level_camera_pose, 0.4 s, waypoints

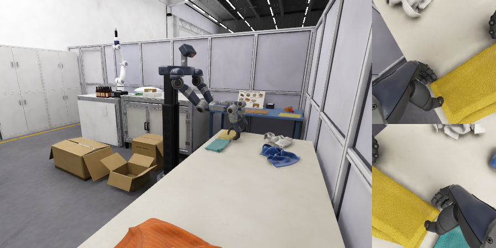R 388 511 1586, -37 86 35, 81 48 -33, 47, tips 15 16 124, 21 78 125, 4 78 125, -13 78 122, -28 80 109. L 490 511 1780, -50 86 10, -73 -48 48, 47, tips 15 -15 124, 21 -78 125, 4 -78 125, -12 -78 122, -28 -80 109. Base. Camera 1346, 0 25 97, 100 -1 0
R597628647463586535581548467047t500500500i500500500m500500500r500500500l500500500 L622628695450586510427452548047t500500500i500500500m500500500r500500500l500500500 B500500500

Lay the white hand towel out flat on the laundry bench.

R595606641501599515592505461047t500499500m500501500l500499500 L626606700488599491416495555048t500501500m500501500l500501500
